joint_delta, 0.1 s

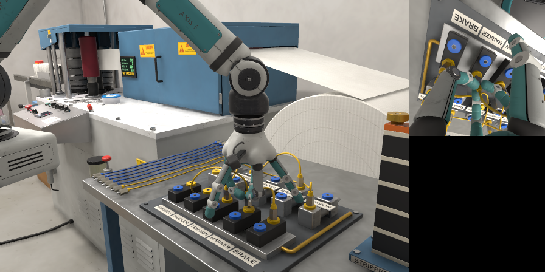R joints 63 36 99 3 45 -110, 318 -486 876, 3 2 -100, 71 70 4, 9, tips 0 -6 129, 90 -29 145, 13 8 135, -11 13 136, -96 -31 142. Torso joints 654. Base. Camera -289 -756 1189, 82 50 -26, 51 -86 -3

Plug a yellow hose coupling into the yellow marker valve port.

R500511500496495503501t500519481i500500500m479481474r518477473l500500500 B500500500
